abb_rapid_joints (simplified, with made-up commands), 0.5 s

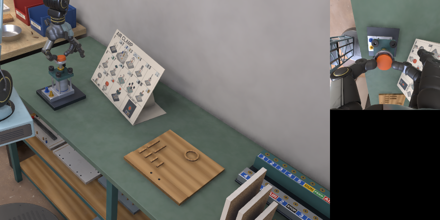R joints -45 11 -8 129 3 39 24, 432 310 221, 1 0 -100, 98 17 1, 35, tips 0 -32 158, 30 95 176, 0 26 159, -30 95 176. Torso joints 567. Camera -98 -1224 1187, 48 63 -61, 84 -54 10
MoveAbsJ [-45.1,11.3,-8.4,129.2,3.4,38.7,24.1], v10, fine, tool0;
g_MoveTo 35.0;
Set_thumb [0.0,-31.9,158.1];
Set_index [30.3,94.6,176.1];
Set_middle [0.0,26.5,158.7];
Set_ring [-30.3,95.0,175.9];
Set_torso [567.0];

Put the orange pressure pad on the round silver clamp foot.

MoveAbsJ [-44.9,12.5,-8.2,129.5,3.7,37.5,23.9], v10, fine, tool0;
g_MoveTo 20.2;
Set_thumb [0.0,-21.4,154.4];
Set_index [30.3,94.3,176.0];
Set_middle [0.0,11.4,154.4];
Set_ring [-30.3,94.4,176.7];
Set_torso [565.8];
